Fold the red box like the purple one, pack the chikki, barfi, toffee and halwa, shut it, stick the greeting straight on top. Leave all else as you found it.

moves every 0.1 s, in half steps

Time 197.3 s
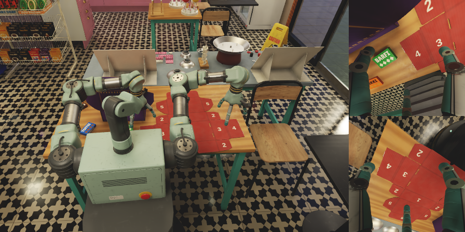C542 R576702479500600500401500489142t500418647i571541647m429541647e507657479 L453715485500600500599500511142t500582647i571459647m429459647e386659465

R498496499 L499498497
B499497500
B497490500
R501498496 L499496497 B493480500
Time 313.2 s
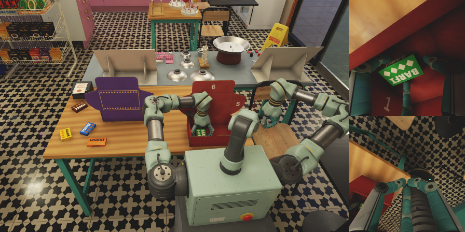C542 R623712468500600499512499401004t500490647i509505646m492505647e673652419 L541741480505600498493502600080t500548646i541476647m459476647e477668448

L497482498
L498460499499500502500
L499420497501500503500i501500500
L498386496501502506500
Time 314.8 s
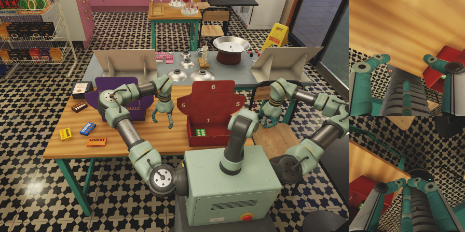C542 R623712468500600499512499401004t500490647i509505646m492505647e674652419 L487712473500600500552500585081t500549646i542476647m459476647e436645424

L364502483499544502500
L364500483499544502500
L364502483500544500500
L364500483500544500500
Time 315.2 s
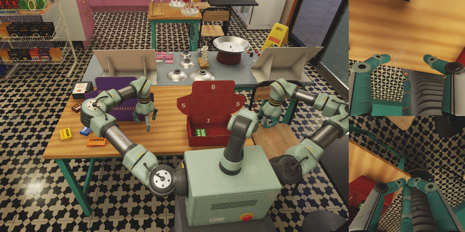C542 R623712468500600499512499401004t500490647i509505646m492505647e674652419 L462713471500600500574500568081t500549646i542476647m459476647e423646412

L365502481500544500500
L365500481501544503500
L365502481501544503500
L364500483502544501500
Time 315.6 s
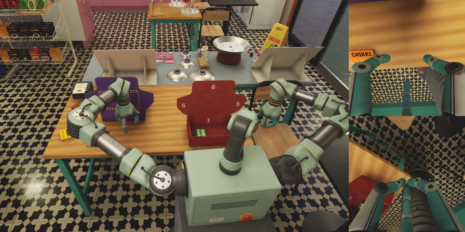C542 R623712468500600499512499401004t500490647i509505646m492505647e673652419 L437713467500600500589500545081t500549646i542476647m459476647e414648400

L364502483500544500500
L365502481500544500500
L367506482499546502500
L376512484499542502500
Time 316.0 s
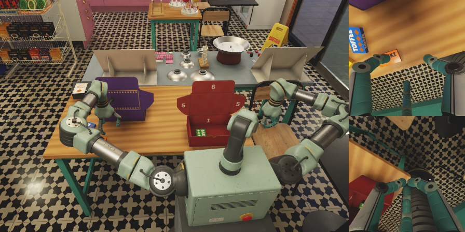C542 R623712468500600499512499401004t500490647i509505646m492505647e673652419 L412714464501600500598499519081t500549646i542476647m459476647e410651394

L408528486499532502500
L443536491501520503500
L476528496
L494510498502504501500
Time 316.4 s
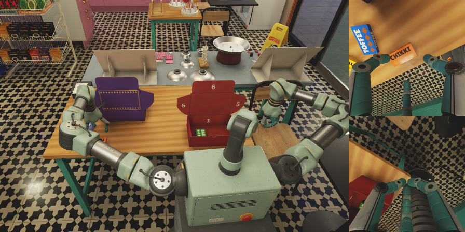C542 R622712468500600499512499401004t500490647i509505646m492505647e673652419 L399720463500600500600500504081t500549646i542476647m459476647e409654393

L501498498
hold
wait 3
L503498499
hold
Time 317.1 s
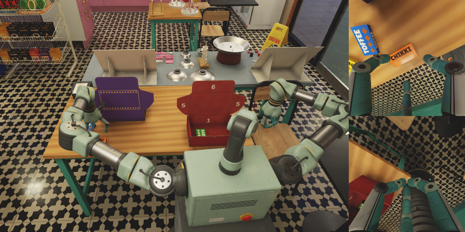C542 R623712468500600499512499401004t500490647i509505646m492505647e673652419 L399720463500600500600500504081t500549646i542476647m459476647e409654393

L504498498
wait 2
L501496498
hold
L503508499
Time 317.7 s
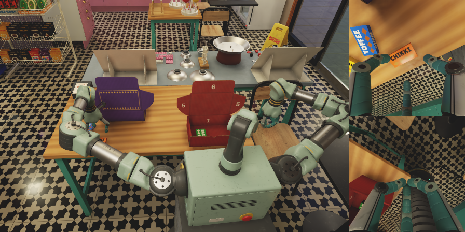C542 R623712468500600499512499401004t500490647i509505646m492505647e673652419 L399720463500600500600500504081t500549646i542476647m459476647e409654393

L502524501
L503546502
L502562504
L503572502
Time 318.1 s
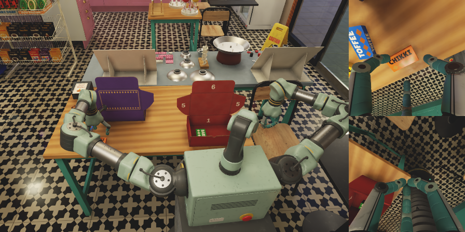C542 R623712468500600499512499401004t500490647i509505646m492505647e673652419 L400728464500600500600500504081t500549646i542476647m459476647e409658394

L502576501
L501564498
L499546497
L502524497
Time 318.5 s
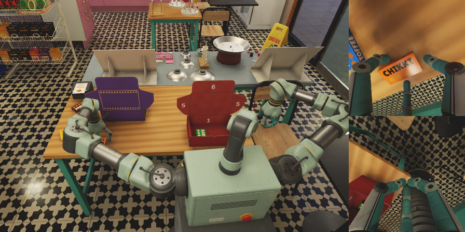C542 R622712468500600499512499401004t500490647i509505646m492505647e673652419 L400740464500600500600500504081t500549646i542476647m459476647e409664396

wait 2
L501498498
hold
Lt500499500i499500500m501500500
L501496498t500495500i496502500m504502500
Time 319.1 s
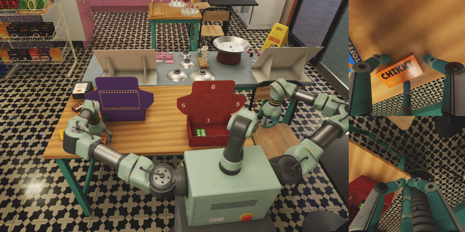C542 R623712468500600499512499401004t500490647i509505646m492505647e673652419 L400742464500600500600500504081t500548646i542476647m459476647e409664396

hold
Lt500495500i496503500m504503500
Lt500495500i496503500m504503500
Lt500495500i496503500m504503500
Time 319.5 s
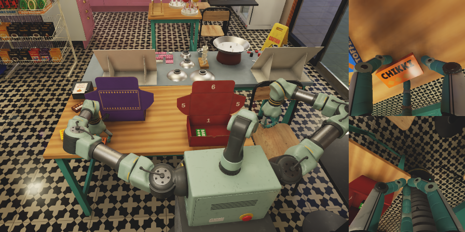C542 R623712468500600499512499401004t500490647i509505646m492505647e673652419 L400742464500600500600500504071t500543647i538478647m462478647e409664396

Lt500495500i496502500m505502500
Lt500495500i495502500m505502500
Lt500495500i495502500m505503500
Lt500495500i500499500m500500499
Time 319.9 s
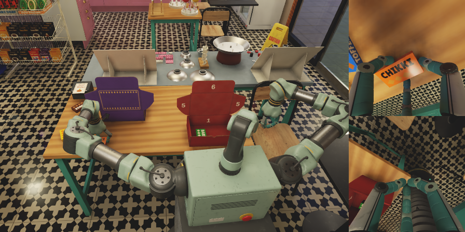C542 R623712468500600499512499401004t500490647i509505646m492505647e673652419 L400742464500600500600500504061t500537647i534480647m466481647e409664396

Lt500498499i496502499m505502499
Lt500495498i491505497m510505497
Lt500493497i486508496m514507496
L501484498t500493498i487507497
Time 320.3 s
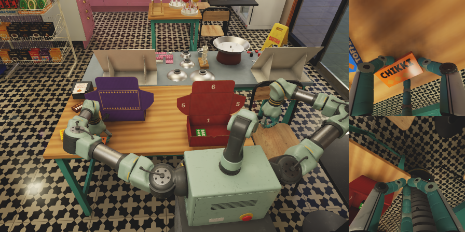C542 R623712468500600499512499401004t500490647i509505646m492505647e673652419 L400742464500600500600500504058t500535646i534481646m467482646e409664396

L501464498m512506497
L501428498
L501394498500498500500m512505497
L522376500500492500500
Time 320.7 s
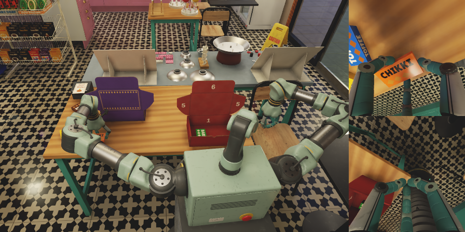C542 R622712468500600499512499401004t500490647i509505646m492505647e673652419 L400734464500600500600500504058t500535646i534482646m468482646e409660395

L549380502500484500500
L586412508500474500500
L616450511499464502500
L634480513499458502500
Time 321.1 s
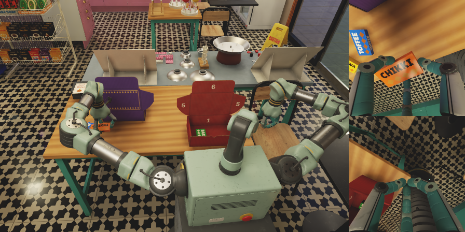C542 R623712468500600500512499401004t500490647i509505646m492505647e673652419 L413715466500600500598500518058t500535646i534482646m468482646e411652395

L639492512500456500500
L641494513501454498500
L639494512501454498500
L641494513499454497500i487505497m512504497
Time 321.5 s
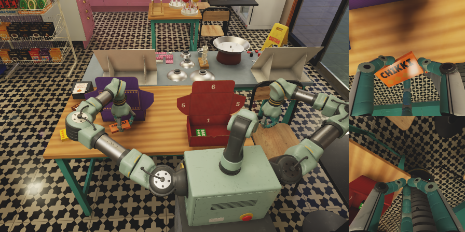C542 R623712468500600499512499401004t500490647i509505646m492505647e673652419 L438714469499600500589500545058t500535646i534482646m468482646e415650402

L639496512498454499500
L641494513500454500500
L639494512500454500500
L639494512501454498500
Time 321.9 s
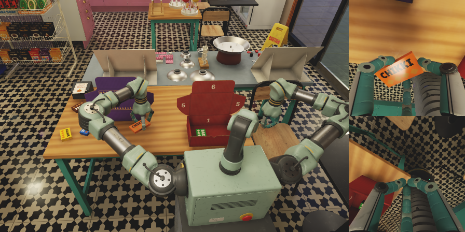C542 R623712468500600499512499401004t500490647i509505646m492505647e673652419 L464713471499600500573501568058t500535646i534481646m468482646e423649414

L639496512501454498500
L639496512501454498500
L639494512501454498500
L639494512501454498500
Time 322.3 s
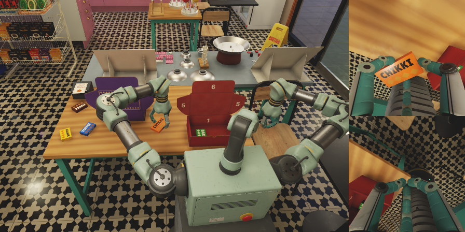C542 R623712468500600499512499401004t500490647i509505646m492505647e673652419 L489713474500600500551500586058t500535646i534481646m468482646e437649427

L638494514501454498500
L636496513500454500500
L636494513500454500500
L637496511500454500500
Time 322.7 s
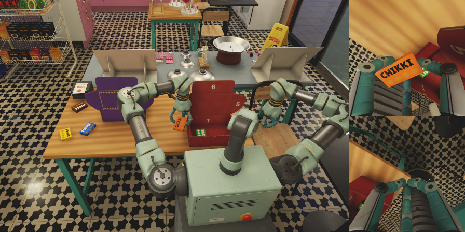C542 R623712468500600499512499401004t500490647i509505646m492505647e673652419 L515712477499600500524501597058t500535646i534481646m468482646e456649439

L637494511501454498500
L621496510501460498500
L596494507501468498500
L560496504501480498500i486504496m513504497
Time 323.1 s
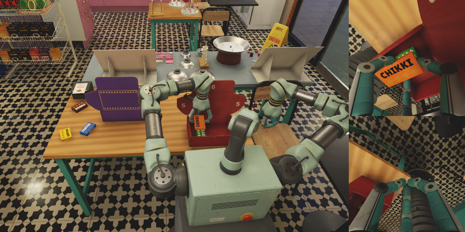C542 R623712468500600499512499401004t500490647i509505646m492505647e673652419 L536712479500600499501501600058t500535646i534481646m468482646e476651445

L528496502501490498500
hold
hold
hold
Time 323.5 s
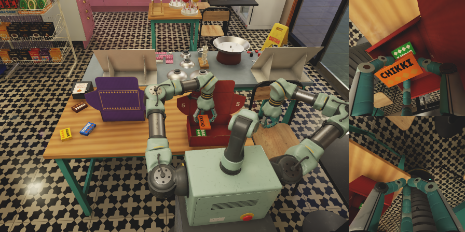C542 R623712468500600499512499401004t500490647i509505646m492505647e673652419 L541712480500600500494500600058t500534646i533481646m467481646e480651446

hold
hold
hold
L495498497
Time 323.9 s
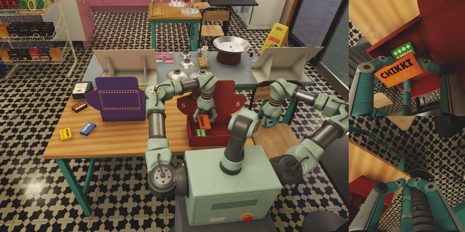C542 R623712468500600499512499401004t500490647i509505646m492505647e673652419 L541712480500600500494500600058t500534646i533481646m467481646e480651446

hold
hold
hold
L498500496
L497516498
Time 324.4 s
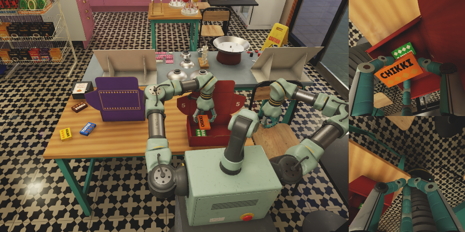C542 R623712468500600499512499401004t500490647i509505646m492505647e673652419 L541712480500600500494500600058t500534646i533481646m467481646e479651446

L496536499
L497560501
L497576501t500495499i487505497m514503497
L498586499
